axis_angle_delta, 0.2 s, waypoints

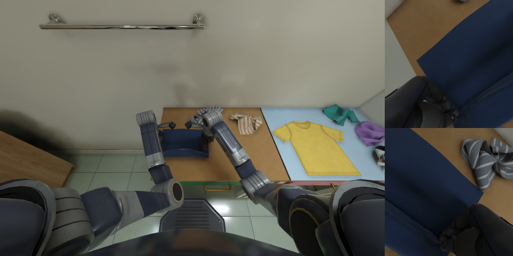R 428 -67 799, -54 0 -84, 84 0 -54, 0, tips 15 41 126, 24 50 126, 5 49 126, -10 43 56, -22 42 51. L 427 174 799, -54 -1 -84, -84 0 54, 0, tips 15 -42 125, 23 -47 124, 4 -46 124, -10 -43 56, -22 -42 51. Base. Head 0 54. Camera 106 0 1447, 58 0 -82, 0 -100 0

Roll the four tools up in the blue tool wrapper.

right position: -0.6 0.0 0.0; rotation: 0.03 1.00 -0.02 0.5; thumb: 0.2 2.8 -1.1; index: -0.4 -1.3 -0.5; middle: 0.0 -1.2 -0.7; ring: 0.0 0.0 0.0; little: 0.1 0.0 0.0
left position: -0.6 0.1 0.0; rotation: 0.01 1.00 0.00 1.1; gripper: 0.0; thumb: 0.2 -2.3 -1.0; index: -0.3 0.9 -0.4; middle: 0.1 0.9 -0.5; ring: 0.0 0.0 0.0; little: 0.1 0.1 0.1
base: 0.0 0.0 0.0
head: -0.1 0.0
